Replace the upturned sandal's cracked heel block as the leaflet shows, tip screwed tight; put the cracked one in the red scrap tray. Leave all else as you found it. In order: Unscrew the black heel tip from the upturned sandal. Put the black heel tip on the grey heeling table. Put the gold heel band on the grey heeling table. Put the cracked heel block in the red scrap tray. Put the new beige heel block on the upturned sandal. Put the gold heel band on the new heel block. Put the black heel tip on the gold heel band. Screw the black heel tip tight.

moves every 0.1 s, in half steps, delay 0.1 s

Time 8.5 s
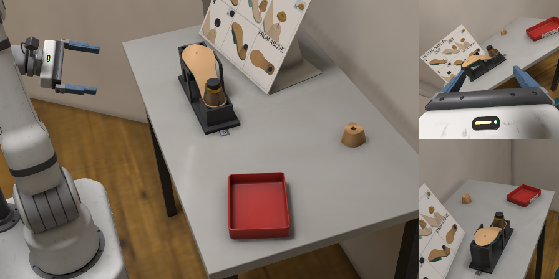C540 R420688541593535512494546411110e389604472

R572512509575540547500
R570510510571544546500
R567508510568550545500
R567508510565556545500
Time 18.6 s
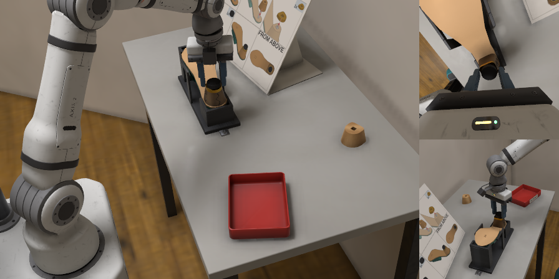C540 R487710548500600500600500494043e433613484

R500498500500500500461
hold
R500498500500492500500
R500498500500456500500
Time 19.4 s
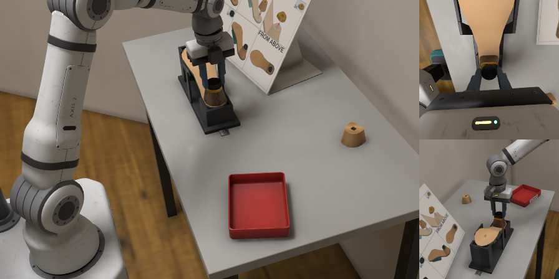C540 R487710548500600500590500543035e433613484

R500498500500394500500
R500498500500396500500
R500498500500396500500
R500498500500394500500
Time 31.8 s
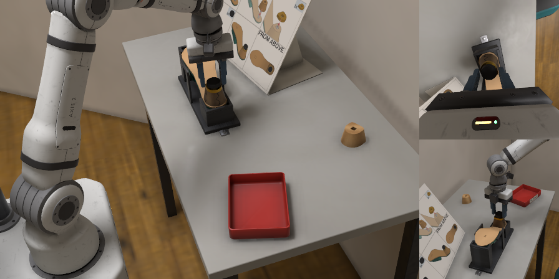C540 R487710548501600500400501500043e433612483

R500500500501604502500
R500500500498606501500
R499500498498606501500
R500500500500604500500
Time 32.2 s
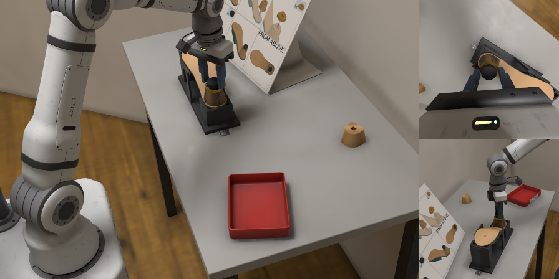C540 R487710548500600500429500570043e433612484

R500500500500604500500
R500500500500604500500
R500500500500604500500
R500498500500606500500
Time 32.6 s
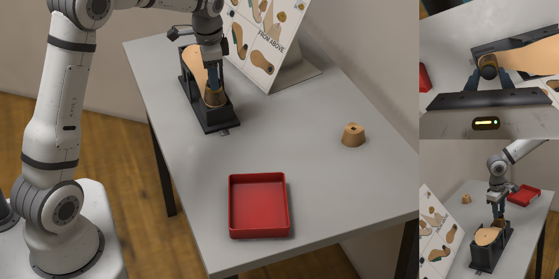C540 R487710548500600500499500600043e433612484

R500498500500606500500
R500500500500604500500
R499500498500604500500
R500500500500604500500
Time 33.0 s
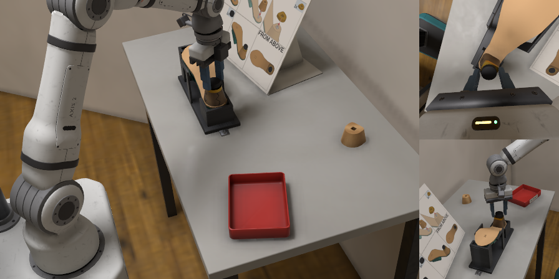C540 R487710548500600500570500572043e433612484

R500500500500604500500
R500500500500598500500
R500500500500562500500
R500498500500522500500
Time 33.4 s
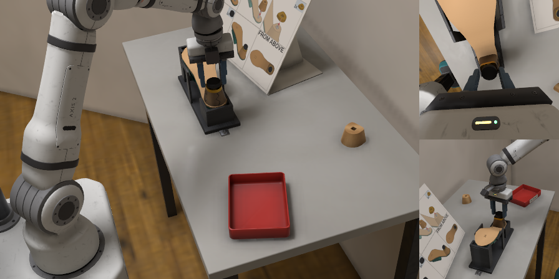C540 R487710548500600500600500504043e433612484

hold
R500500500500500500500
hold
R500500500500500500460
R499500498500500500460
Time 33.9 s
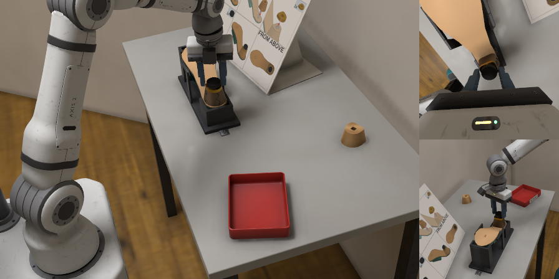C540 R487710548500600500600500494043e433612484

R499500498500500500460
hold
R500500500500492500500
R500500500500456500500
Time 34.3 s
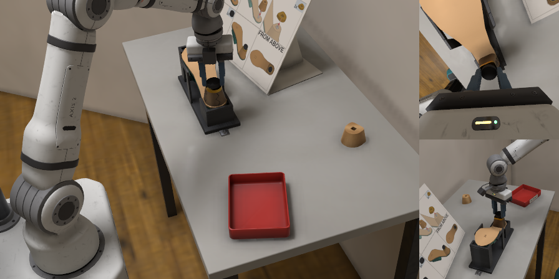C540 R487710548500600500600500494035e433612483

R500500500500418500500
R500500500500400500500
R500500500500396500500
R500500500502394499500
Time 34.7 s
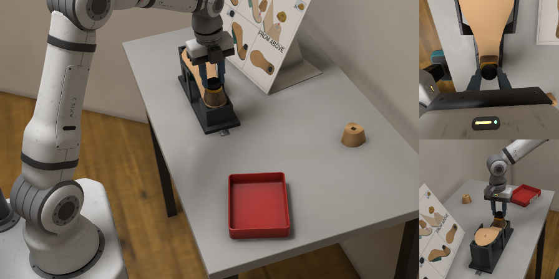C540 R487710548500600500590500543035e433612484

R500500500502394499500
R500500500500396500500
R501500502500396500500
R500500500502394499500
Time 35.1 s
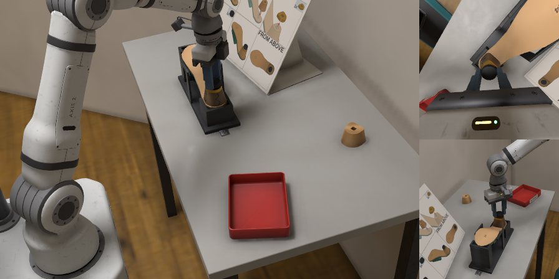C540 R487710548500600500534501594035e433612484

R500500500502394499500
R500500500500396500500
R500500500501396502500
R500500500501394502500
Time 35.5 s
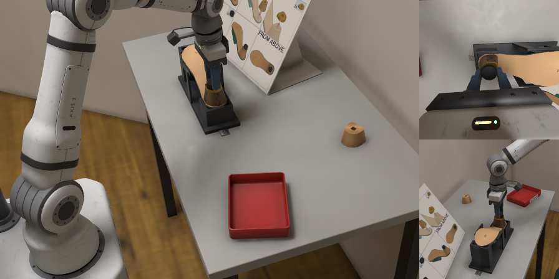C540 R487710548500600499458501591035e433612484

R500500500500394500500
R498500501500396500500
R498500501501396502500
R500500500501394502500
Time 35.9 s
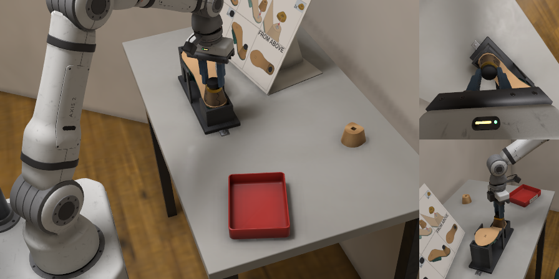C540 R487710548500600500406501535035e433612484

R500500500501394502500
R500500500500396500500
R500500500500396500500
R500500500500396500500
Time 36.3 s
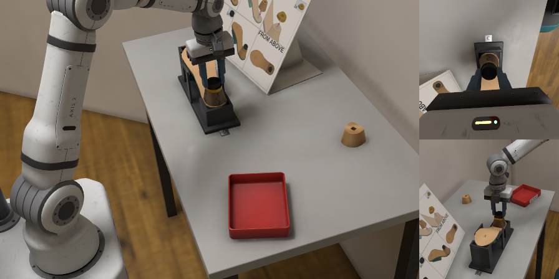C540 R487710548500600500409500458035e433612483

R500500500500394500500
R500500500500394500500
R500500500500396500500
R499500498500396500500
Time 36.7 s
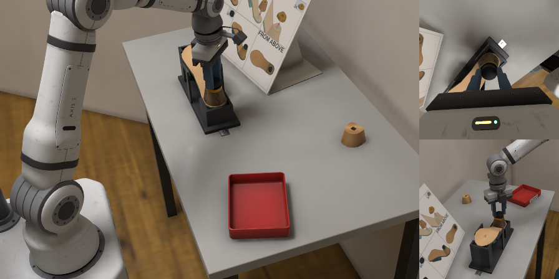C540 R487710548500600500465500406035e433612483

R499500498500394500500
R499500498500394500500
R500500500500402500500
R500500500500438500500
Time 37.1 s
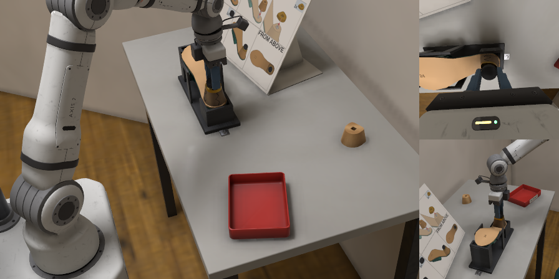C540 R487710548500600500541500409035e433612483

hold
hold
hold
R500500500500500500510
R500500500500500500508
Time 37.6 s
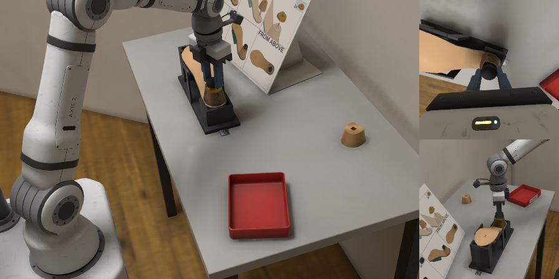C540 R487710548500600500564500423035e433612483

hold
hold
R500498500500524500500
R500498500500564500500
